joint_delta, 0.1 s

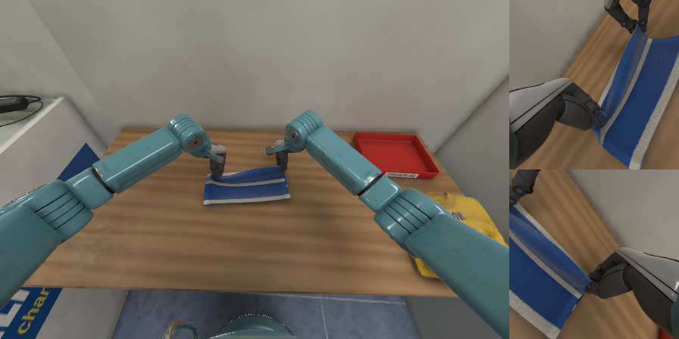R joints 55 11 -48 70 29 -77 29, 584 -92 56, -21 -4 -98, 96 18 -21, 0, tips 15 40 125, 22 50 126, 3 47 124. L joints 60 25 -63 79 45 -71 28, 559 121 57, -20 7 -98, -92 33 21, 0, tips 17 -37 125, 22 -53 126, 6 -49 125. Torso joints 329. Base. Head 0 50. Camera 138 0 580, 64 0 -77, 0 -100 0

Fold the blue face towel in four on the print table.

R473532505591487473532500t505537480i495473486m502489493 L481542504605476477550500t502461479i497528486m499510494 B500500500
